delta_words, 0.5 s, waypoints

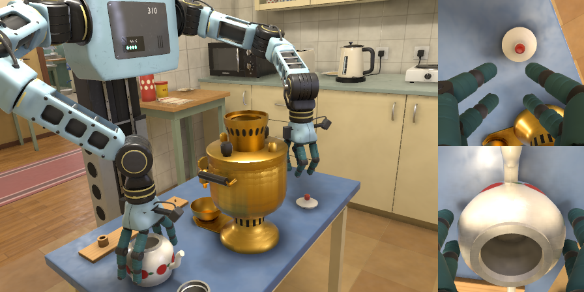R -170 430 580, 0 100 0, -42 0 -91, 112, tips 18 -64 131, 19 64 131, -19 64 131, -19 -64 131. L 196 364 835, -1 100 1, 34 1 -94, 27, tips 19 21 131, 19 -21 131, -19 -21 131, -19 21 131. Base. Camera 476, -2 33 95, 100 6 0

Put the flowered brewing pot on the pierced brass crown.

R right 0 tipaway 0t500500499i500500500m500500500r500500500 L right 4 down 44 near 8 tipnear 1 cw 9 open 2t500501500i500499500m500499500r500502500 B500500500
